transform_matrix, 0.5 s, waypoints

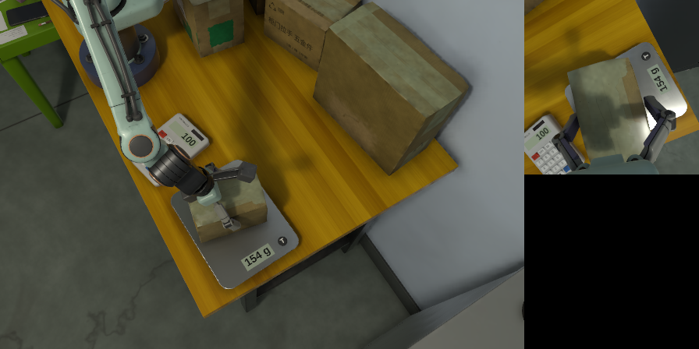R 456 34 80, 8 36 -93, 98 -20 0, 92. Camera 734 -75 808, -36 23 -90, 51 86 2
matrix: 0.186 0.980 0.075 0.456 0.910 -0.201 0.363 0.034 0.371 0.001 -0.929 0.080; gripper: 0.092

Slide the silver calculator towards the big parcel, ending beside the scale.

matrix: 0.176 0.982 0.067 0.454 0.918 -0.188 0.349 0.031 0.356 0.000 -0.935 0.103
